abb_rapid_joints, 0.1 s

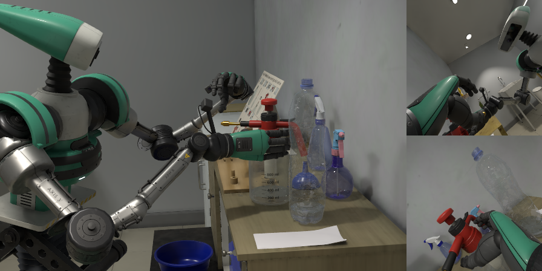R joints 56 15 -53 104 6 -39 120, 580 154 1038, 24 96 -14, 97 -23 7, 84, tips 15 -2 124, 20 96 126, 4 96 125, -12 96 122, -28 97 106. L joints 35 48 9 98 145 -86 -54, 427 242 1118, -1 -87 -50, 1 50 -87, 45, tips 15 -17 124, 24 -76 126, 6 -77 125, -10 -41 66, -21 -39 59. Torso joints 194. Base. Camera 806 -1167 1331, -29 94 -21, 96 28 -5
T_ROB_R: MoveAbsJ [56.0,15.2,-52.9,104.1,5.8,-38.7,119.7], vmax, fine, tool0;
T_ROB_R: g_MoveTo 83.5;
T_ROB_R: Set_thumb [14.9,-2.3,124.3];
T_ROB_R: Set_index [20.4,96.2,125.8];
T_ROB_R: Set_middle [3.8,96.2,125.5];
T_ROB_R: Set_ring [-12.3,95.8,121.8];
T_ROB_R: Set_little [-27.5,96.9,105.9];
T_ROB_L: MoveAbsJ [35.0,48.1,9.1,98.3,145.0,-86.0,-54.1], vmax, fine, tool0;
T_ROB_L: g_MoveTo 45.0;
T_ROB_L: Set_thumb [15.1,-16.7,124.3];
T_ROB_L: Set_index [24.0,-76.4,125.5];
T_ROB_L: Set_middle [6.4,-77.0,124.9];
T_ROB_L: Set_ring [-10.0,-40.6,66.0];
T_ROB_L: Set_little [-21.0,-38.9,59.4];
Set_torso [193.8];
Set_base [0.0,0.0,0.0];

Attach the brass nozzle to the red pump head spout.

T_ROB_R: MoveAbsJ [55.6,16.2,-52.6,105.1,6.2,-38.7,119.6], vmax, fine, tool0;
T_ROB_R: g_MoveTo 83.7;
T_ROB_R: Set_thumb [14.8,-2.0,124.3];
T_ROB_R: Set_index [21.4,96.2,125.8];
T_ROB_R: Set_middle [3.8,96.4,125.5];
T_ROB_R: Set_ring [-12.3,96.1,121.8];
T_ROB_R: Set_little [-27.8,96.4,106.0];
T_ROB_L: MoveAbsJ [35.0,48.1,9.1,98.4,144.9,-86.0,-54.0], vmax, fine, tool0;
T_ROB_L: g_MoveTo 44.8;
T_ROB_L: Set_thumb [14.4,-17.1,124.3];
T_ROB_L: Set_index [24.0,-76.5,125.5];
T_ROB_L: Set_middle [6.5,-76.3,124.9];
T_ROB_L: Set_little [-21.5,-39.0,59.0];
